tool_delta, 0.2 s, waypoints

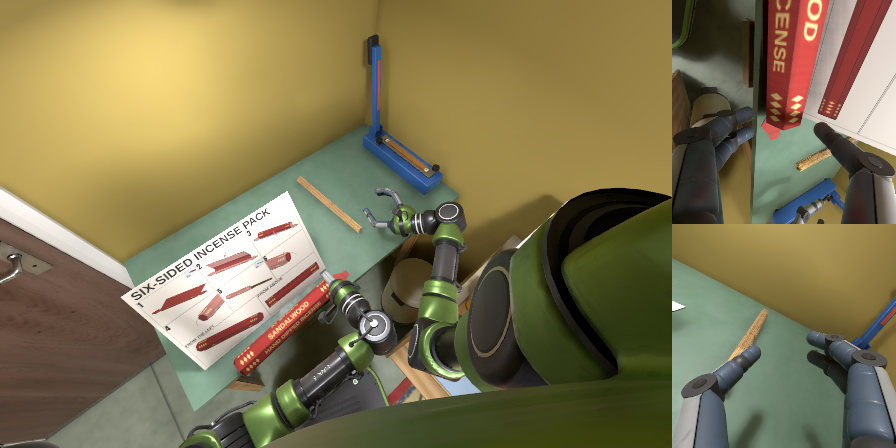R 124 722 525, -68 18 71, 55 -51 66, 50, tips 0 -34 146, 12 33 147, -12 33 147. L 0 779 268, -22 85 48, -61 -50 62, 66, tips 0 42 145, 12 -40 147, -12 -41 147. Base. Head -20 57. Camera 1661, 1 85 52, 100 -1 0

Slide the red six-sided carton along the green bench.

R501499500500499501501t500500500i500500500m500500500 L502501512500500500492t500495500i500504500m500504500 B500500500 E499500
